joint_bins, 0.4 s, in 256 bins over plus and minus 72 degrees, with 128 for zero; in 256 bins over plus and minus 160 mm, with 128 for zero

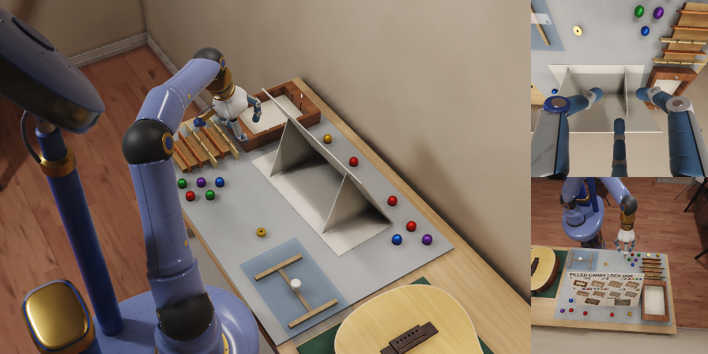R joints -83 31 -43 82 7 60 -18, 437 406 283, 34 1 -94, 44 88 17, 56, tips 0 -36 147, 31 18 147, -31 18 146. Torso joints 532. Base. Camera -175 -678 1441, 36 58 -73, 85 -53 0

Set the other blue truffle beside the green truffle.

135 123 122 138 125 112 115 100 128 128 128 128 128 128 128 128 128 129 128 128 128
